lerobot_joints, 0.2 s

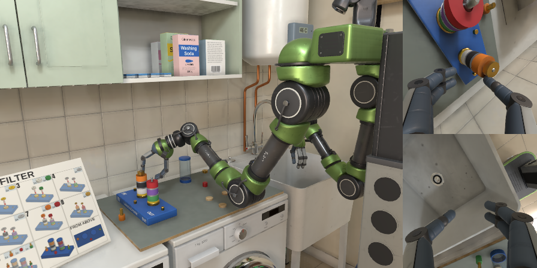R joints 7 1 137 -14 -99 -165, 444 -295 85, 0 0 -100, -87 49 0, 52, tips 0 -35 145, 12 34 147, -12 34 146. L joints 3 26 98 -54 -76 -135, 675 393 135, 26 43 -87, 45 74 50, 48, tips 0 33 146, 12 -32 147, -12 -32 146. Torso joints 566. Base. Camera -409 932 546, 78 -59 -21, -60 -80 -3
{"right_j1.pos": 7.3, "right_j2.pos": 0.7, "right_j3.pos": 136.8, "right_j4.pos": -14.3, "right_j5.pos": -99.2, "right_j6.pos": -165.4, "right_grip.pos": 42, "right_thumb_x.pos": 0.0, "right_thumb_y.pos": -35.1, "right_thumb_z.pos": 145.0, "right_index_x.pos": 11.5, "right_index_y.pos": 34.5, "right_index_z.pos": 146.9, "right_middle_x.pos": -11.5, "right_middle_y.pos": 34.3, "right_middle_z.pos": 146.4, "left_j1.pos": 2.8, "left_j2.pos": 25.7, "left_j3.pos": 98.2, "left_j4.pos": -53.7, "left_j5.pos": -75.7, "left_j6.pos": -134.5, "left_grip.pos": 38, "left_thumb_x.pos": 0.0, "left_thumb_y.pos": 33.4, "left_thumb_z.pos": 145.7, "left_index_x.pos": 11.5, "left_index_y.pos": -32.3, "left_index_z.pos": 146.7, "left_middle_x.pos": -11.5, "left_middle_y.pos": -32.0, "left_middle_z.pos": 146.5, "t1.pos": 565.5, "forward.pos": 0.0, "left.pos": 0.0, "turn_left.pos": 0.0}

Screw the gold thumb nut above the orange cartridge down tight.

{"right_j1.pos": 7.3, "right_j2.pos": 0.6, "right_j3.pos": 136.9, "right_j4.pos": -14.3, "right_j5.pos": -99.2, "right_j6.pos": -165.3, "right_grip.pos": 42, "right_thumb_x.pos": 0.0, "right_thumb_y.pos": -35.3, "right_thumb_z.pos": 145.0, "right_index_x.pos": 11.5, "right_index_y.pos": 35.3, "right_index_z.pos": 146.9, "right_middle_x.pos": -11.5, "right_middle_y.pos": 34.6, "right_middle_z.pos": 146.5, "left_j1.pos": 2.3, "left_j2.pos": 23.1, "left_j3.pos": 102.9, "left_j4.pos": -53.5, "left_j5.pos": -78.2, "left_j6.pos": -135.8, "left_grip.pos": 34, "left_thumb_x.pos": 0.0, "left_thumb_y.pos": 28.2, "left_thumb_z.pos": 145.0, "left_index_x.pos": 11.5, "left_index_y.pos": -31.5, "left_index_z.pos": 146.6, "left_middle_x.pos": -11.5, "left_middle_y.pos": -31.7, "left_middle_z.pos": 146.5, "t1.pos": 565.6, "forward.pos": 0.0, "left.pos": 0.0, "turn_left.pos": 0.0}
